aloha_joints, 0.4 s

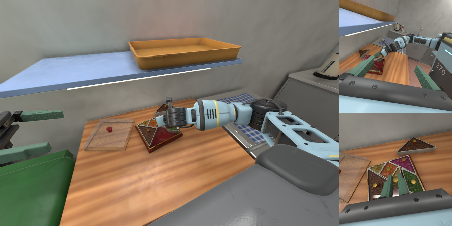R joints 92 44 -88 111 -150 66 76, 590 -180 104, 73 6 -68, 7 -100 -1, 13. L joints 60 46 -16 116 -61 69 -33, 426 149 343, 5 -97 -22, -100 -6 5, 110. Torso joints 465. Base. Camera 153 -34 542, 70 -31 -65, -40 -92 0
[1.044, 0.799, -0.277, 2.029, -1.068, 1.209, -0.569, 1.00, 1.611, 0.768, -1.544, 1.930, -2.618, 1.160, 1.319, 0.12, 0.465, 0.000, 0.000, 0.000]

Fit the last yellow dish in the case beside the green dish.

[1.044, 0.798, -0.277, 2.029, -1.068, 1.209, -0.569, 1.00, 1.582, 0.758, -1.549, 1.913, -2.652, 1.152, 1.336, 0.00, 0.465, 0.000, 0.000, 0.000]
